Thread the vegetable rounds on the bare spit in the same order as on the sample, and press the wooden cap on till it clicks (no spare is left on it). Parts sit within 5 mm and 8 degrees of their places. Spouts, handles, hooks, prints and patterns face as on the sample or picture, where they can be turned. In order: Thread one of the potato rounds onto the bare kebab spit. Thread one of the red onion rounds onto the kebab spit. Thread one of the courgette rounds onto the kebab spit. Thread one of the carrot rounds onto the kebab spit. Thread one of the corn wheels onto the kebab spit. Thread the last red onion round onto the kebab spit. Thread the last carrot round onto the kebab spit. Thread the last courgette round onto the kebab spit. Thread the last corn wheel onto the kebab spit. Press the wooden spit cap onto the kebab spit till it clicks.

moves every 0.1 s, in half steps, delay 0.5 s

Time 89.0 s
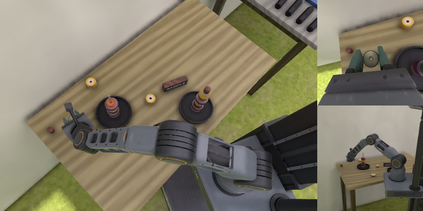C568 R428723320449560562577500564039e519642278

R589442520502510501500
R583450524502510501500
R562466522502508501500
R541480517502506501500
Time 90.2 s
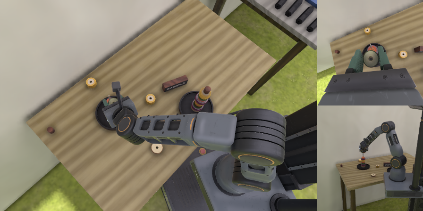C568 R469693326459559569586500551039e554612274

R479500535
R473504543
R477506540
R484510528
R490514518
R495512507
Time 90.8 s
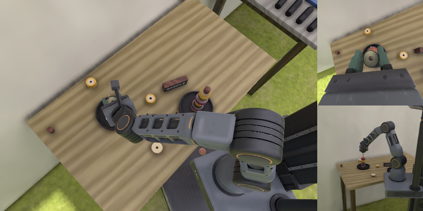C568 R466693330459559569586500551039e552613276

R497514501
R500516500
R501520498
R500528500
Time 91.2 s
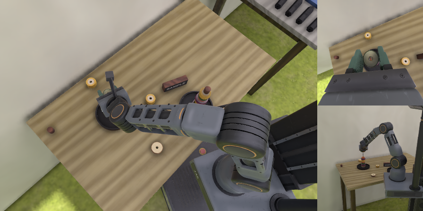C568 R463695336459559569586500551039e549616279

R499538502
R499534502
R497524501
hold
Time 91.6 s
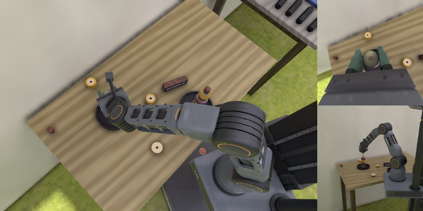C568 R462698336459559569586500551039e546617280

hold
hold
R500526500
R500548500
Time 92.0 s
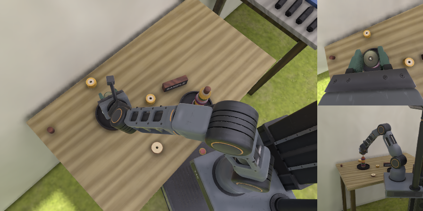C568 R463704336459559569586500551039e544619281

R497550501
R500534500
R500518500
R500512500500500500500
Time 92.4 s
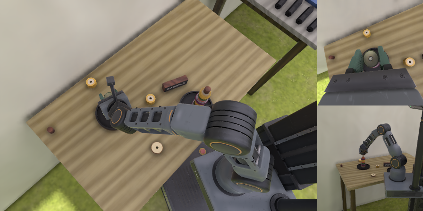C568 R463705336459559569586500551039e543619281

hold
hold
R500506500
R499500502498500499514
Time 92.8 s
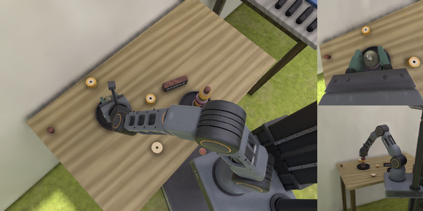C568 R462712336459559570586500551039e539622282

hold
hold
hold
hold
R500498500
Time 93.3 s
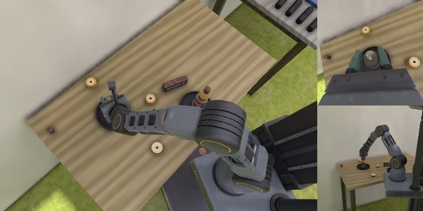C568 R462712336459559570586500551039e539622282

hold
hold
hold
R508488486500500500508
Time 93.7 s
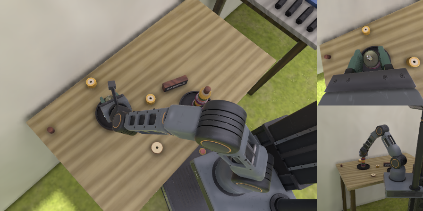C568 R462712337459559569586500551051e539622282

R521476470
R544466456500502500500
R566468456498506499500
R583492482494512498500
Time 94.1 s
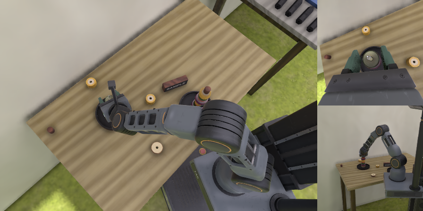C568 R462712336459559569586500551053e539622282

R594524513491518496500
R590552539491524496500
R581564551491526496500
R572570556492526494500
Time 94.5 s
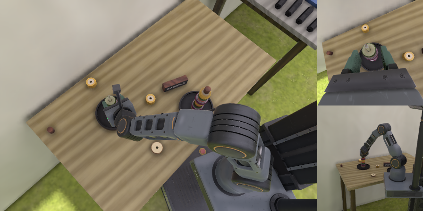C568 R471706329460559570587500550060e548616277

R565572557492526494500
R559572555493524497500
R552566552493522497500
R540548540494518498500
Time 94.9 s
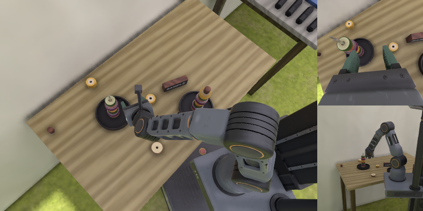C568 R489714335472565571593501536061e550615280

R527530524496512498500
R513514510
R503506503500502500500
hold
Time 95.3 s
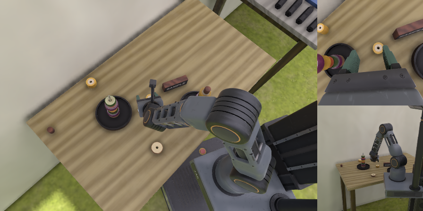C568 R502730347486570570598500519061e544621290

hold
hold
R494522508
R489546515
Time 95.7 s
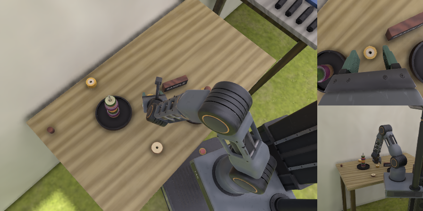C568 R506734350491571570599500513061e543624294

R490556518
R493548517
R497534512
R499522508
hold
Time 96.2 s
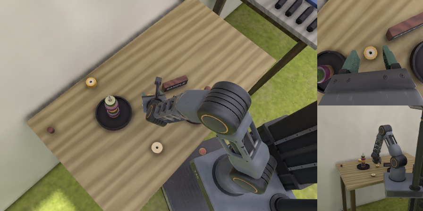C568 R505735351491571570599500513061e542625295

hold
hold
R500500500500500500468
hold
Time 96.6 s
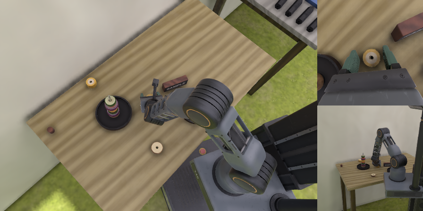C568 R503746355491571570599500513061e535633301

R500502500
hold
hold
hold
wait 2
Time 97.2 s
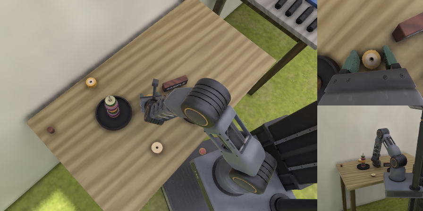C568 R503747355491571570599500513061e535634301

hold
hold
R500480500
R498458499
